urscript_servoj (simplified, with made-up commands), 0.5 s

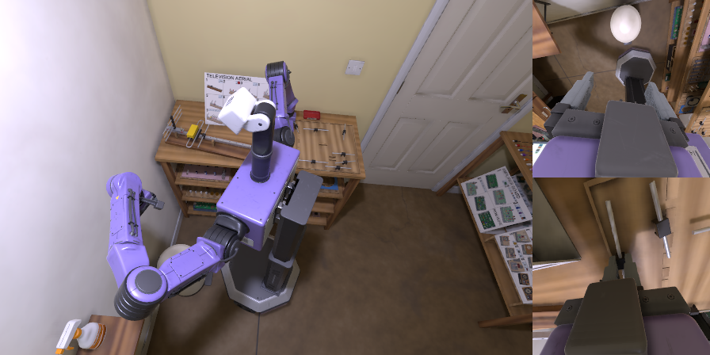R joints 140 48 -61 99 47 -34 -24, 165 -659 34, 0 0 -100, -95 -30 0, 15. L joints 170 53 27 126 -24 -95 73, 379 250 323, 0 0 -100, 0 -100 0, 94. Torso joints 784. Base. Camera -140 479 1233, 18 -53 -83, -91 -41 6
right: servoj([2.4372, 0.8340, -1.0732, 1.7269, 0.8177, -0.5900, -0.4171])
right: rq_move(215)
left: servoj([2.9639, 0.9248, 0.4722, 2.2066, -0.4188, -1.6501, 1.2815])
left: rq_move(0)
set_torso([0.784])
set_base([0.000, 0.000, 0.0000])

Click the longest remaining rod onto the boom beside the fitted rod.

right: servoj([2.5671, 0.5451, -1.2720, 1.8475, 0.8546, -0.8450, -0.3125])
right: rq_move(255)
left: servoj([2.9624, 0.9247, 0.4722, 2.2080, -0.4212, -1.6477, 1.2819])
set_torso([0.785])
set_base([0.000, 0.000, 0.0001])
